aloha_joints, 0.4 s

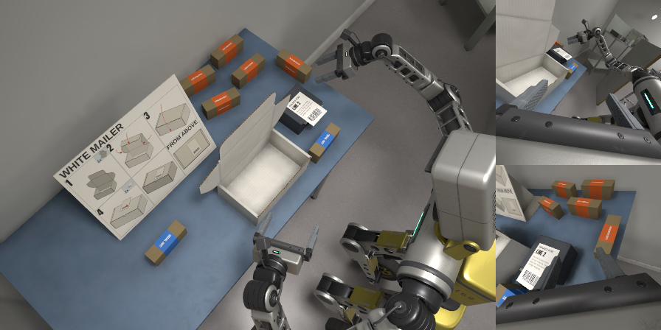R joints 43 60 -16 94 -101 72 -7, 559 -365 127, 68 35 -65, 40 -91 -7, 66. L joints 42 52 -5 112 -57 82 -18, 388 175 239, 9 -94 -32, -95 -18 26, 110. Torso joints 330. Base. Camera 366 483 1217, 18 -36 -91, -86 -51 3
[0.727, 0.901, -0.085, 1.949, -0.994, 1.434, -0.308, 1.00, 0.745, 1.050, -0.276, 1.644, -1.769, 1.251, -0.126, 0.60, 0.330, 0.000, 0.000, 0.000]

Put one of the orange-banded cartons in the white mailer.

[0.725, 0.901, -0.085, 1.949, -0.993, 1.435, -0.309, 1.00, 1.142, 0.777, -0.579, 1.236, -2.234, 1.400, 0.184, 0.60, 0.329, 0.000, 0.000, 0.000]
